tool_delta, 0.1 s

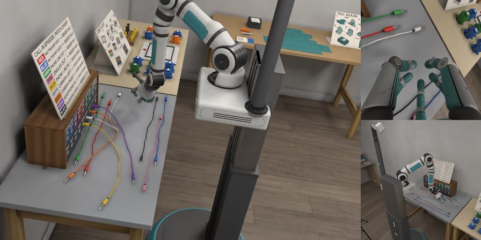R -64 1078 1830, -27 75 60, 96 21 16, 39, tips 0 -28 146, 26 -8 147, 16 22 147, -16 22 147, -26 -9 147. Camera 1169, 7 55 83, 99 -13 0

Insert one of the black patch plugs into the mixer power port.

R507528506488502514501t500500500i500500500m500500500r500500500l499500500
